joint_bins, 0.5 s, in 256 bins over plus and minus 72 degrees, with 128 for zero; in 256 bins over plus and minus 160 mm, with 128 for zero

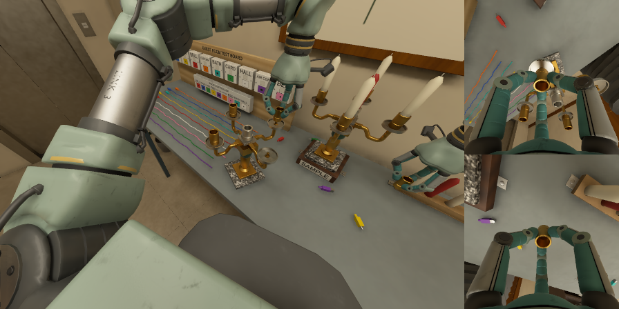R joints 105 48 -102 88 -112 105 -63, 546 -308 114, 2 4 -100, -36 -93 -4, 20, tips 0 -15 146, 16 11 146, -18 10 146. L joints 120 18 -103 78 -101 116 -105, 528 86 249, -2 3 -100, -56 -83 -2, 21, tips 0 19 146, 16 -9 146, -16 -9 147. Torso joints 324. Base. Camera 99 33 498, 61 30 -73, 44 -90 0

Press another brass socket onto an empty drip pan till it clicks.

128 128 128 128 128 128 128 10 128 128 128 128 128 128 128 128 128 126 129 128 130 127 126 130 12 128 128 128 128 128 128 128 128 128 128 128 128 128
